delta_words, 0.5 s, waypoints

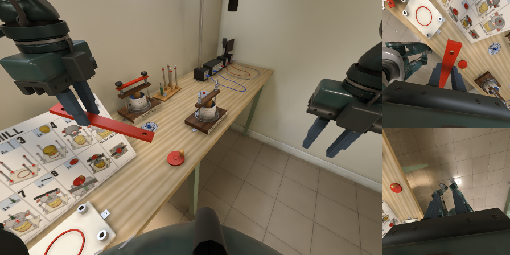R 259 229 198, 0 100 0, 82 0 -57, 31. L -209 181 240, 0 100 -1, 9 1 100, 24. Base. Head 5 42. Camera 547, 0 67 74, 100 0 0

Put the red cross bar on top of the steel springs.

R up 1 near 1 L right 0 tipaway 0 close 6 B614422555 E499500
